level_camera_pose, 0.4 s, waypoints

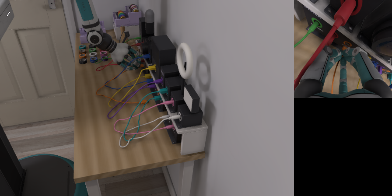R -63 617 1103, 71 69 15, 0 22 -98, 9, tips 0 -13 144, 10 -4 143, 7 10 144, -6 11 144, -11 -5 144. Base. Camera 682, -1 60 80, 100 2 0
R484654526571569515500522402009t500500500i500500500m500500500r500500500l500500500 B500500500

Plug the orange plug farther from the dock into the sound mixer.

R485655526571569515500522402000t500502499i498501498m498498499r501496498l503502498
